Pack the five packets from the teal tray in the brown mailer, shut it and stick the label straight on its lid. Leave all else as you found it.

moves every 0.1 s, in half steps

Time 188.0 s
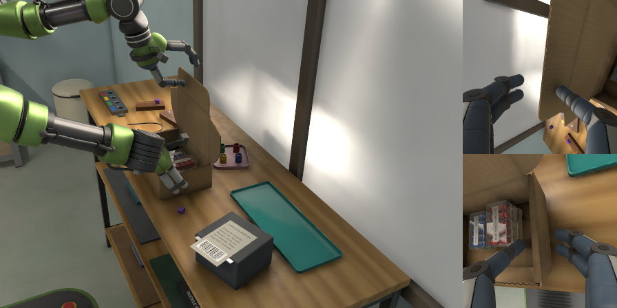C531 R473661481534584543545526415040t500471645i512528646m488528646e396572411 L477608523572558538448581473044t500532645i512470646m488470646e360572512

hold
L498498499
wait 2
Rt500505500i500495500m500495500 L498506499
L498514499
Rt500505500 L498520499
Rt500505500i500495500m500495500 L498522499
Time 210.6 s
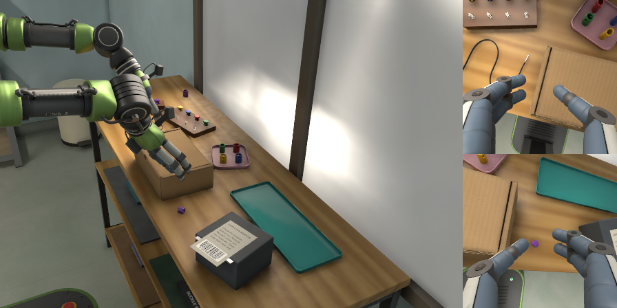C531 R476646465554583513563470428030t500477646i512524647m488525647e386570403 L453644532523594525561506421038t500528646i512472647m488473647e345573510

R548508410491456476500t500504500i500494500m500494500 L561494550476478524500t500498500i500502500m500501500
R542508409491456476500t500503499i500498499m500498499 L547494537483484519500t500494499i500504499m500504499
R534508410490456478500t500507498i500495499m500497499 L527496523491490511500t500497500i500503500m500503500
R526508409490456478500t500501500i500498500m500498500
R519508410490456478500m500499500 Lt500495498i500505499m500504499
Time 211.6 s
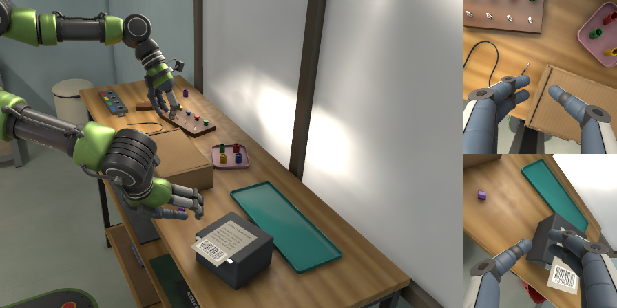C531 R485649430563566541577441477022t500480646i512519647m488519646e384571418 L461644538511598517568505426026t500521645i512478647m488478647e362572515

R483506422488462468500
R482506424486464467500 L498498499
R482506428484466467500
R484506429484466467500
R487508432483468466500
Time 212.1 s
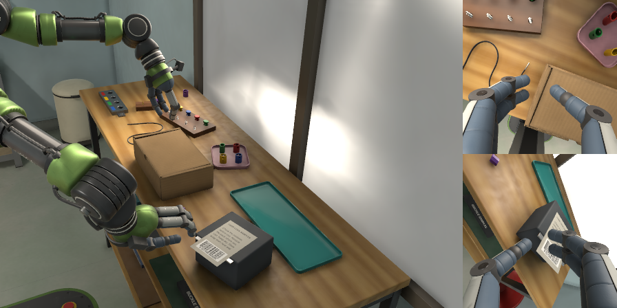C531 R482650416565556551564423501022t500480646i512519647m488519646e386571423 L461644538511598517568505426027t500523646i512478647m488478647e362572515

R491510432484468464500
R497510435484468464500
R503512440483468466500
R509512447484468467500
R516514459485470469500
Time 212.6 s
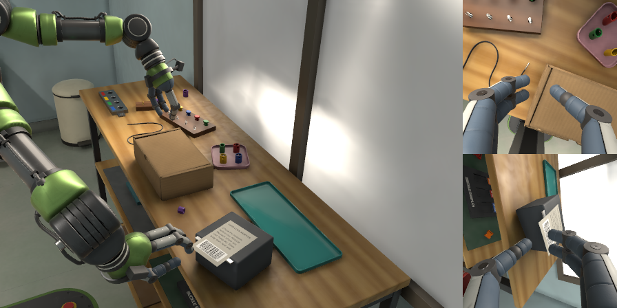C531 R483652404565546560541412522022t500480646i512519647m488519646e393572423 L461644538511598517568505426027t500523646i512478647m488478647e362572515

R525514479489476475500
R530514496490484482500
R522510505
R513504506
hold
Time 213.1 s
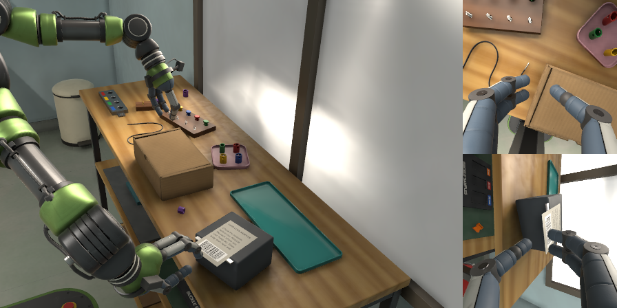C531 R487655403564542564531409530022t500480646i512519647m488519646e398572419 L461644538511598517568505426027t500523646i512478647m488478647e362572515

hold
hold
R507500508500498500500
R516502514
R525504522500496500500
R528504526
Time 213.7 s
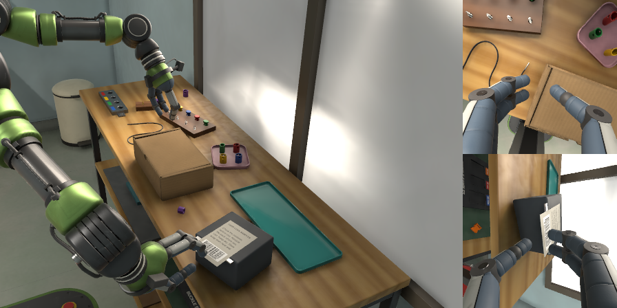C531 R490655405563543565530410530022t500480646i512519647m488519646e399573418 L461644538511598517568505426027t500523646i512478647m488478647e362572515

R528502526501496498500
R522502523
hold
R505500509500500500500
hold
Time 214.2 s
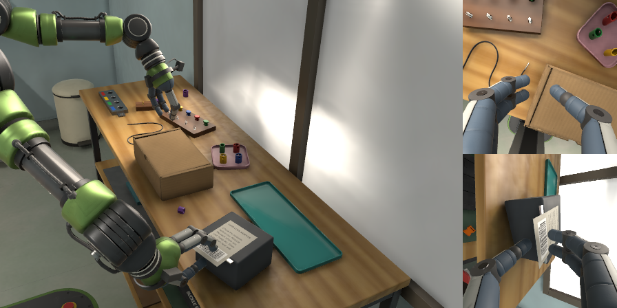C531 R494656409562542566529409530022t500480646i512519647m488519646e401573417 L461644538511598517568505426027t500523646i512478647m488478647e362572515

hold
hold
Rt500505500i500496500m500496500
Ri500495500
Rt500505500i500495500m500495500
Rt500505500i500495500m500495500
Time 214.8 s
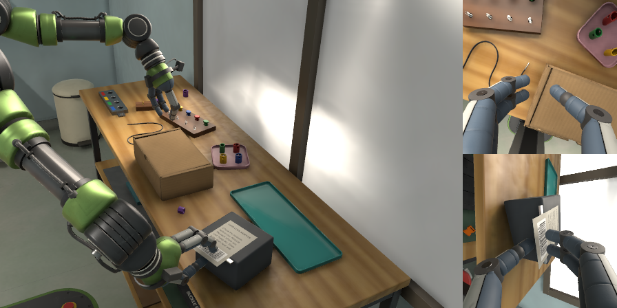C531 R494656409562542566530409530014t500484646i512515647m488516646e401573417 L461644538511598517568505426027t500523646i512478647m488478647e362572515

Rt500505500i500495500m500495500
Rt500505500i500495500m500495500
Rt500506500i500495500m500495500
Rt500505500i500495500m500495500
R498498499t500505500i500495500m500495500
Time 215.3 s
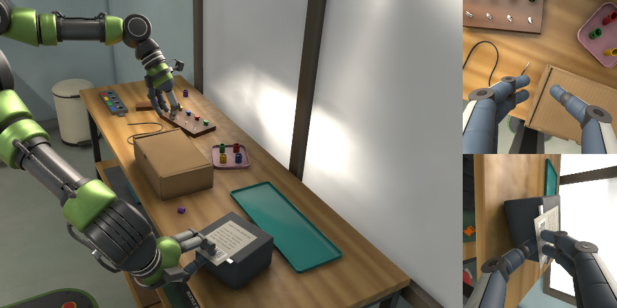C531 R494656409562542566529409530000t500492646i512509647m488509647e401573417 L461644538511598517568505426027t500523646i512478647m488478647e362572515

R500490500497500503500t500502499i500498499m500499499
R501480503493500506500t500505497i500497498m500497498
R504472506490500508500t500508496i500494497m500495497
R506466507488500512500t500508496i500493497m500494497
R506464507488500512500m500494498
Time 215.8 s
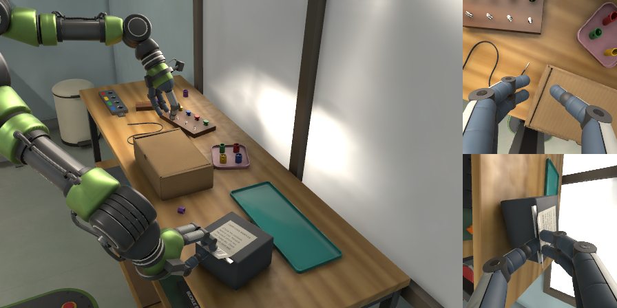C531 R495652410561548564533412534000t500494645i512508647m488508646e399573418 L461644538511598517568505426027t500523646i512478647m488478647e362572515

R507462508488500512500
R507460508489500510500i500493497m500494498
R508458510491500509500
R510456511
R510454511497500503500
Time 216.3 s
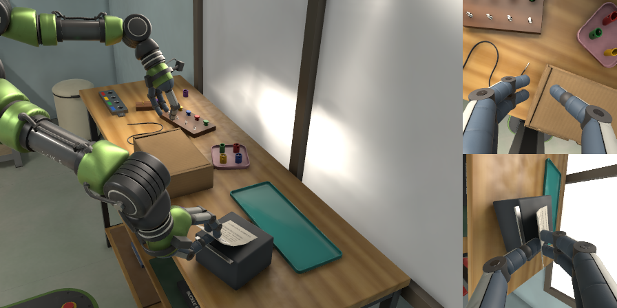C531 R496645411557557560539418540000t500494645i512507646m488508646e396572418 L461644538511598517568505426027t500523646i512478647m488478647e362572515

R508450510
R505444509
R501438512
R498436519
R491448544499496502500
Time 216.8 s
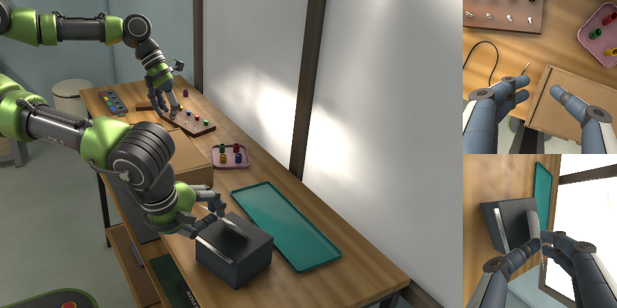C531 R498634414557558559540418541000t500494645i512507646m488508646e394572419 L461644538511598517568505426027t500523646i512478647m488478647e362572515

R486466573
R480488601498494504500
R476500619
R470508627501496503500
R467510630
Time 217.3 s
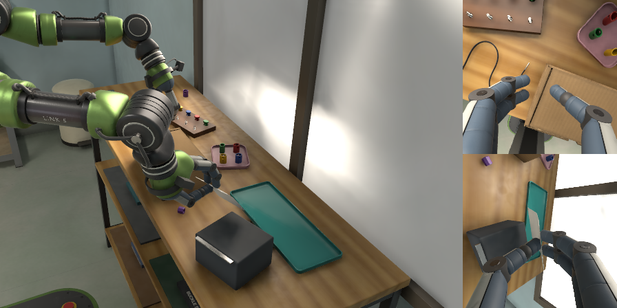C531 R495631433554559560541420543000t500494645i512507646m488508646e387571417 L461644538511598517568505426027t500523646i512478647m488478647e362572515

R463510630502500501500
R460506631503504499500
R453506628503508499500
R448504628504512495500
R443502626505516494500
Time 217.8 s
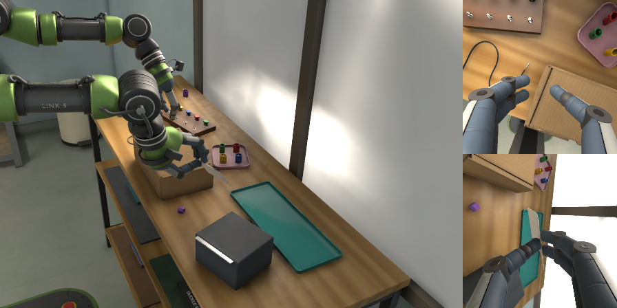C531 R487633459556559558542419541000t500494645i512507646m488508646e382570408 L461644538511598517568505426027t500523646i512478647m488478647e362572515

R437500623505518494500
R434500621506520492500
R431498622506522492500
R429498622506522492500
R429496622505524494500
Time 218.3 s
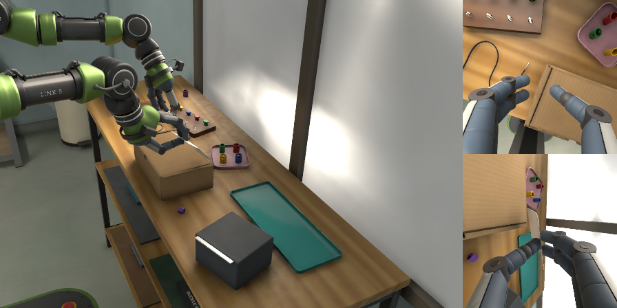C531 R475633483567554551543416533000t500494645i512507646m488508646e389570397 L461644538511598517568505426027t500523646i512478647m488478647e362572515

R430496620505524494500t500505498m500493497
R432498614505524494500
R442504592504520495500
R456512568503514497500
R474512539503508499500
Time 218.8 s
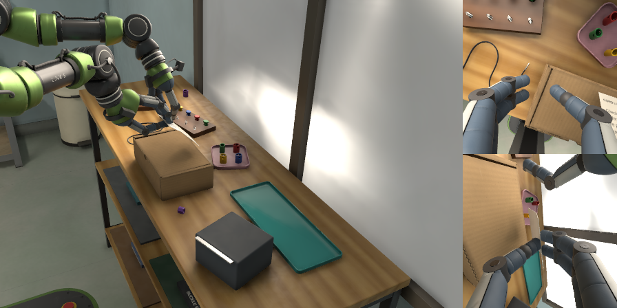C531 R463633504576550541544414524000t500494645i512507646m488507646e401572405 L461644538511598517568505426027t500523646i512478647m488478647e362572515

hold
R493502506
hold
hold
hold
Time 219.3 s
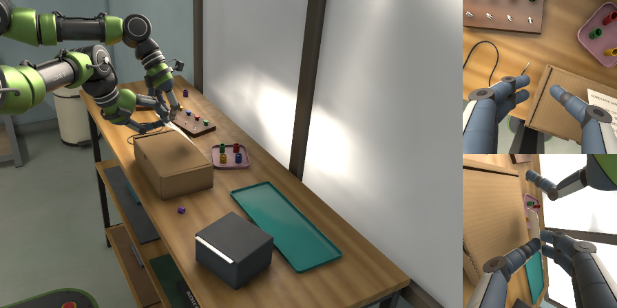C531 R461634506577550540544413523000t500494645i512507646m488507646e402572407 L461644538511598517568505426027t500523646i512478647m488478647e362572515

R500512500
R499524502498502499500
R494534499
R488536497498502499500 L500498496
R482536492 L509500480
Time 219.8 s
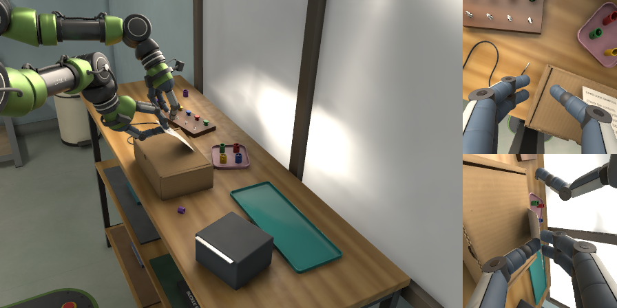C531 R461640506577550539544413523000t500494645i512507646m488507646e402573408 L461644538511598517568505426027t500523646i512478647m488478647e362572515

R479536488498500504500 L518500460
R479536488497500507500 L530502435
R483536490495500511500 L542502414499500502500
R488534492491500516500 L548504401
R492534494490500517500 L549506397501500503500
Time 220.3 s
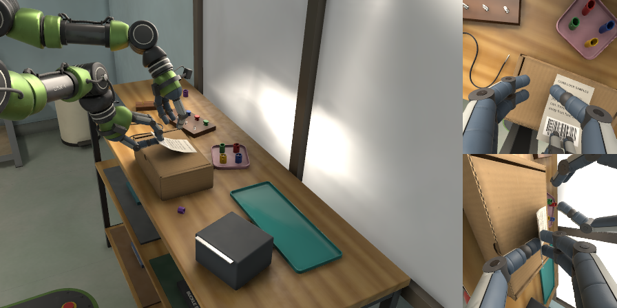C531 R457647504574556537549417526000t500494645i512507646m488507646e403573409 L468645524510598517568506426027t500523646i512478647m488478647e366572515

R496528498491500520500 L540516408
R498522499492500518500 L528526425
R499512502 L511536448
L498538471
L495536487
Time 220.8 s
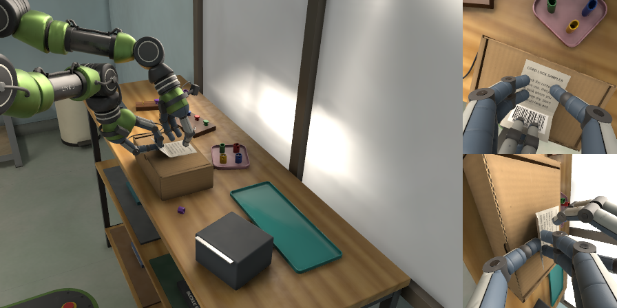C531 R457651504569564535557423530000t500494645i512507646m488507646e403573413 L472651512510598518568507427027t500523646i512478647m488478647e372571513

R498500499 L494530495
L496520498499500497500
L496510498497500497500
hold
L496506500
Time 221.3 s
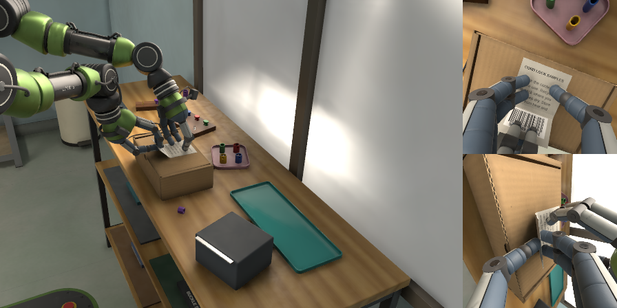C531 R457651504569564535557423530000t500494645i512507646m488507646e404573413 L472653511511598517568505426027t500522645i512478647m488477647e372571513

Lt500502501
Lm500501500
hold
hold
R498496499t500504499i500494498m500495498 L496508498t500503500
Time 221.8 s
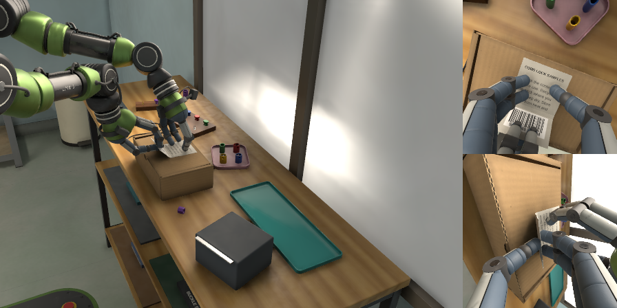C531 R457651504569564535557423530000t500494645i512507646m488507646e404573413 L472653511511598516568505426027t500522645i512478647m488478646e372571513

R500494500t500502499i500498499m500498499 L496510498m500501500
R498492499t500499500i500501500m500501500
R496490498t500498499i500503500m500502500 Lt500503501
R493492497t500498499i500504500m500504500
R491494496t500498499i500505500m500505500 Lm500502501
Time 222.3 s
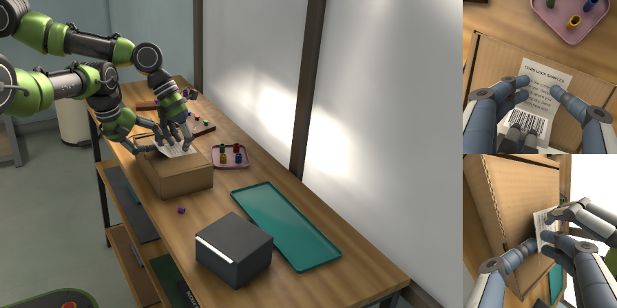C531 R457650504569564535557423530004t500488646i512510646m488509646e403573413 L472653511511598517568505426028t500523645i512478647m488477646e372571513

R489496495t500495499i500506500m500506500 Lt500503501
R489496495t500495499
R488496492 Lt500503501
R488496492
R486498492t500501498
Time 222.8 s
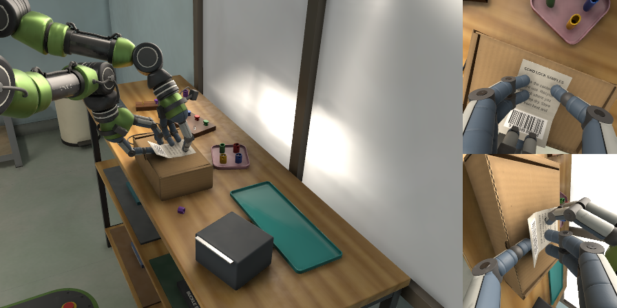C531 R456650503569564535557423530016t500481646i512515646m488514646e403573411 L472653511511598516568505426028t500524645i512478647m488479646e372571513

R487498494t500502498 L497508501m500501501
R487498494
R487498494t500502499m500501501
R487498494t500503499 Lt500501501m500499502
R485498493 L497508501
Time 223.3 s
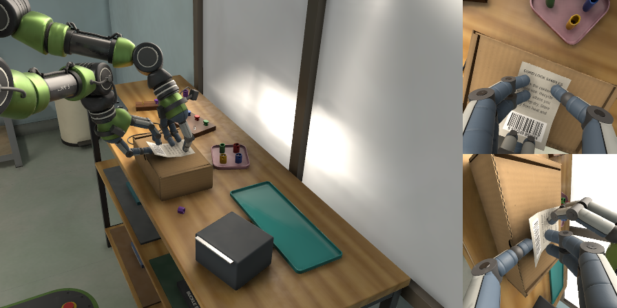C531 R455650503569564535556423530015t500483645i512515646m488515647e403573410 L472653511511598516568505426028t500524646i512478647m488480646e372571513

Rt500503499 Lm500498502
hold
Rt500502500 Lm500497501
Lt500501500
hold
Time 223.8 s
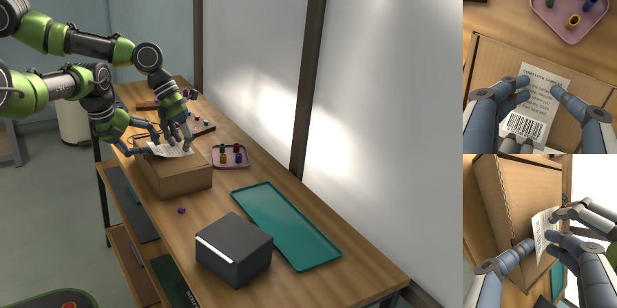C531 R454650502569564535557423530013t500485645i512515646m488515647e403573410 L472653511511598516568505426027t500523646i512478647m488479646e372571513

R495498498 Lt500501500m500496502
Rt500499500 Lm500498501
hold
R491500496 Lm500497501
R475498487
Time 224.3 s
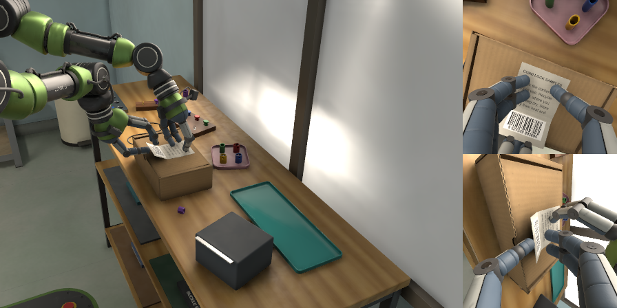C531 R453650502569564535557423530014t500484645i512515646m488515647e403573409 L472653511511598516568504426028t500523645i512478647m488479647e372571513

R456500476
R438500467
R441514460502500496500
R462534454507500490500
R488554453509500484500 Lt500501501
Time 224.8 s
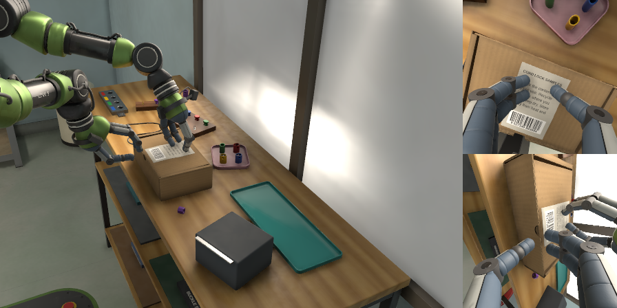C531 R443653495571561535554421528014t500484645i512515646m488515647e402572402 L472653511511598516568504426028t500523645i512478647m488479647e372571513

R508562458512500483500 Lm500496501
R519560469511498485500 L487508499
R523550484507498490500 L475508493500500500500
R520534496 L463508485m500496500
R513518501502500496500 L450508479498500499500m500497500
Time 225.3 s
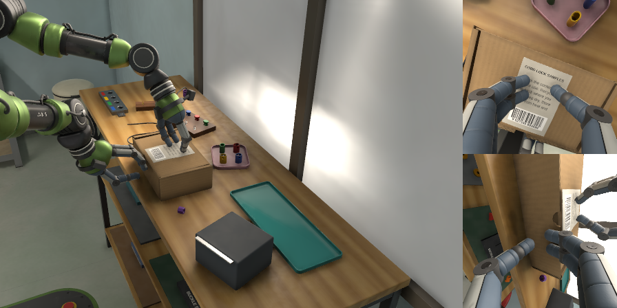C531 R447663491575554539548416524014t500484645i512515646m488515647e402572401 L470653510512598516568504426029t500524646i512478647m488477646e370571512

L445508477
L443508476499502497500
L447506476m500499501
L451506478m500502500
L460506482500500500500t500500499
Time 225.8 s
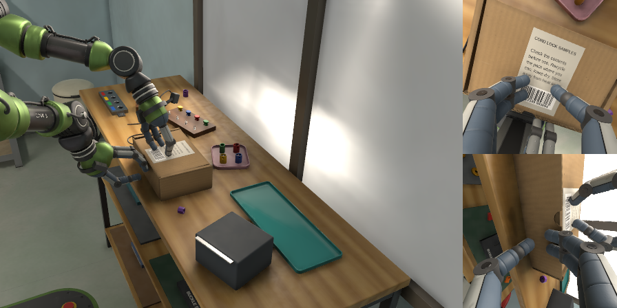C531 R448663491575553539547415524014t500484645i512515646m488515647e402572402 L461654505514598515567502426029t500524646i512478647m488477647e360573512

Lm500502500
L483504494
hold
hold
hold
R487490490t500495500i500505500m500504499 L494484499t500504501i500495500m500494501
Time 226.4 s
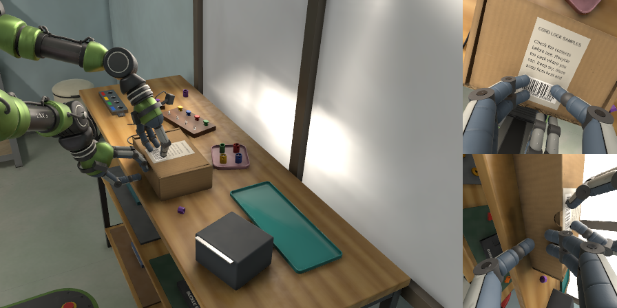C531 R448663491575553539547415524014t500484645i512515646m488515647e402572402 L458654504514598515567502426028t500524645i512478647m488479646e357573512

R477476478t500487500i500513500m500512499 L490466502t500513501i500487500m500483501
R475454458t500479500i500521500m500520500 L477440516t500515500i500485499m500480500
R479432440t500481500i500519500m500519500 L460424530i500488500m500487500
R490416425t500488500 L438422549m500495500
R500406419 L421428563500500500500i500497500
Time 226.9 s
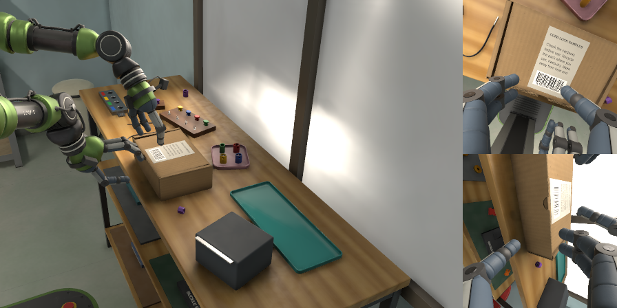C531 R444654482575553539548415524056t500462645i512536646m488535646e401569389 L453644508514598515567502426059t500538645i512463647m488461647e349573512

R506400415 L410436571
R509398414 L407440574
R510402416 L410442573
R510408421 L414446568
R508424433 L429454555
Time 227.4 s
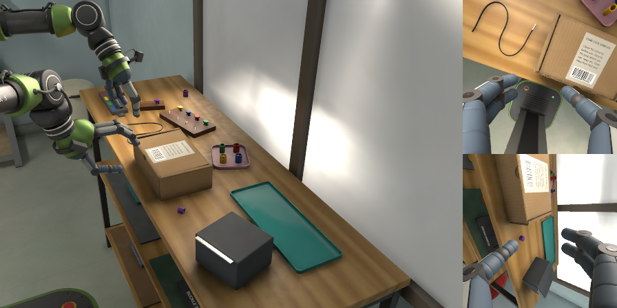C531 R446635466575553539548415524059t500461645i512538646m488538646e393561370 L436631523514598515567501426060t500539645i512462647m488462647e332571507

R505442450 L445466543
R504464471 L466478526
R502482486
hold
hold
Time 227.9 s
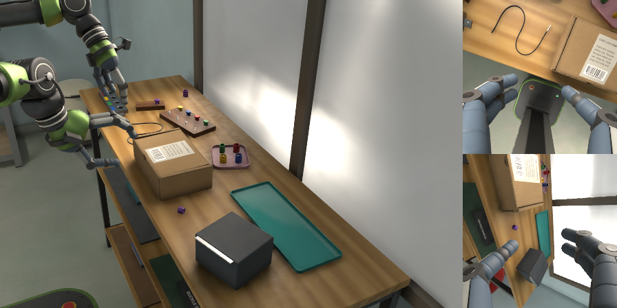C531 R447627459575553539547415524059t500461645i512538646m488538646e387556364 L429627528514598515567502426060t500539645i512462647m488462647e328569503

hold
hold
hold
hold
hold
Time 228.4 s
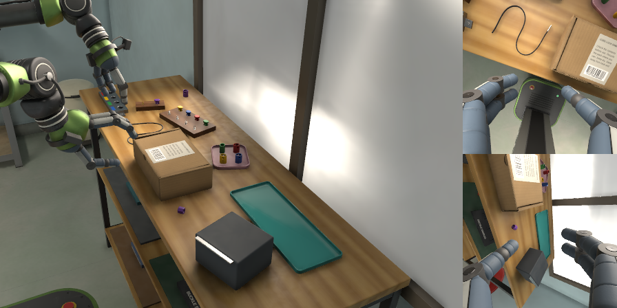C531 R447627459575553539547415524059t500461645i512538646m488538646e387556364 L429627528514598515567502426060t500539645i512462647m488462647e328569503

hold
hold
hold
hold
hold
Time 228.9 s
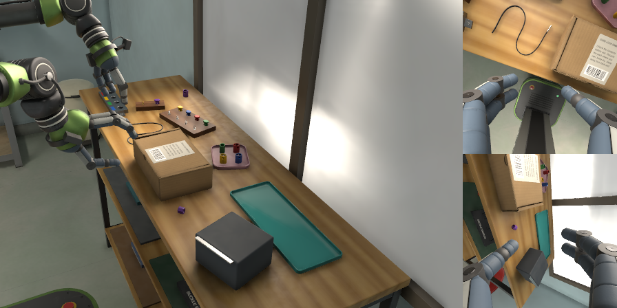C531 R447627459575553539547415524059t500461645i512538646m488538646e387556364 L429627528514598515567502426060t500539645i512462647m488462647e328569503

done
